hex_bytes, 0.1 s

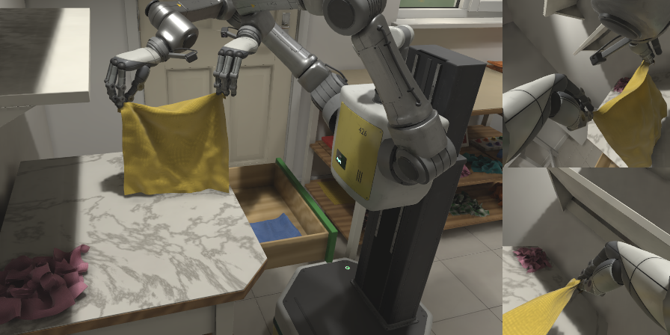R -298 391 1005, -32 91 -27, -69 -41 -60, 0, tips 17 42 135, 24 54 136, 7 51 135, -11 52 132. L -49 364 1044, -14 91 -39, 30 41 86, 0, tips 18 -47 132, 26 -61 135, 6 -57 133, -11 -56 131. Base. Camera 1457, 2 49 87, 100 -5 0

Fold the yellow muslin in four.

84B814841800800800FFF8008017F48008008008008008008008008007D37DF8517DA8037FDFFF800800800800800800800800800800800800800800800
